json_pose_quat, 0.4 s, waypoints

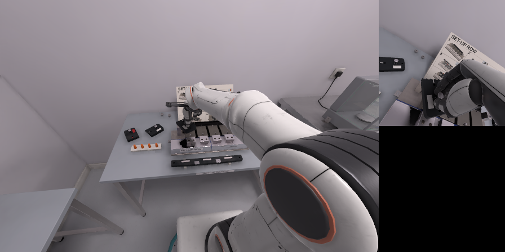R 601 96 1005, 4 6 -100, 100 -9 3, 6, tips 22 53 176, 34 81 178, 9 78 178, -14 61 81, -31 59 74. Base. Head -6 42. Camera 24 148 1500, 74 -8 -67, -10 -99 0
{"arm": {"position": [0.601, 0.096, 1.005], "rotation": [0.011, -0.738, -0.673, -0.035], "gripper": 0.006, "thumb": [0.022, 0.053, 0.176], "index": [0.034, 0.081, 0.178], "middle": [0.009, 0.078, 0.178], "ring": [-0.014, 0.061, 0.081], "little": [-0.031, 0.059, 0.074]}, "base": [0.000, 0.000, 0.000], "head": [-0.104, 0.733]}

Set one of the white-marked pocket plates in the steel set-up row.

{"arm": {"position": [0.631, 0.078, 0.966], "rotation": [0.001, -0.773, -0.633, -0.041], "gripper": 0.000, "thumb": [0.023, 0.056, 0.175], "index": [0.033, 0.077, 0.177], "middle": [0.009, 0.078, 0.177], "ring": [-0.014, 0.060, 0.081], "little": [-0.031, 0.058, 0.073]}}
